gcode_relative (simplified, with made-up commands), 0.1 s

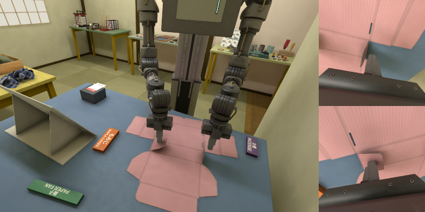R 483 -104 41, 17 7 -98, 9 99 9, 0. L 503 122 70, 9 -2 -100, 9 100 -1, 0. Base. Camera 1018 -50 586, -83 -10 -55, -16 99 6

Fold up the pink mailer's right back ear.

T1 G91 G1 X-0.7 Y-9.3 Z6.9 A-0.6 B0.9 C0.0 S0.0
